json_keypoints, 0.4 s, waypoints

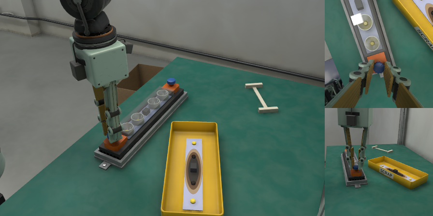R 213 -484 92, 0 0 -100, -45 -89 0, 25. Camera -242 -914 578, 70 42 -57, 49 -87 -4
{"arm": {"points": [213.1, -484.6, 211.9, 223.0, -464.1, 92.0, 202.7, -504.3, 91.9]}}

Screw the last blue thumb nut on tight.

{"arm": {"points": [212.4, -484.7, 212.7, 230.3, -475.8, 92.8, 194.6, -492.8, 92.7]}}
